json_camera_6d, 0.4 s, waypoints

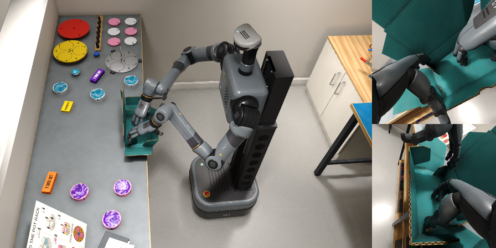R -237 -11 1950, -7 61 79, -50 66 -56, 56, tips 16 11 123, 27 84 124, 6 83 124, -16 83 121. L -211 66 1827, 1 61 79, 99 -9 6, 96, tips 17 35 107, 32 -129 107, 6 -131 107, -20 -129 105. Base. Camera 2408, 5 -62 -79
{"right": {"position": [-0.237, -0.011, 1.950], "rotation": [0.865, 0.429, -0.260, -0.497, 0.665, -0.558], "gripper": 0.056, "thumb": [0.016, 0.011, 0.123], "index": [0.027, 0.084, 0.124], "middle": [0.006, 0.083, 0.124], "ring": [-0.016, 0.083, 0.121]}, "left": {"position": [-0.211, 0.066, 1.827], "rotation": [-0.108, -0.788, 0.606, 0.994, -0.092, 0.058], "gripper": 0.096, "thumb": [0.017, 0.035, 0.107], "index": [0.032, -0.129, 0.107], "middle": [0.006, -0.131, 0.107], "ring": [-0.020, -0.129, 0.105]}, "base": [0.000, 0.000, 0.000]}

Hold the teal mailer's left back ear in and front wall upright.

{"right": {"position": [-0.237, -0.005, 1.960], "rotation": [0.865, 0.425, -0.266, -0.498, 0.667, -0.555], "gripper": 0.055, "thumb": [0.018, 0.011, 0.124], "index": [0.027, 0.084, 0.125], "middle": [0.005, 0.083, 0.125], "ring": [-0.016, 0.083, 0.121]}, "left": {"position": [-0.206, 0.077, 1.846], "rotation": [-0.087, -0.789, 0.609, 0.996, -0.066, 0.057], "gripper": 0.096, "thumb": [0.017, 0.035, 0.107], "index": [0.032, -0.129, 0.107], "middle": [0.006, -0.123, 0.112], "ring": [-0.021, -0.129, 0.105]}, "base": [0.000, 0.000, 0.000]}
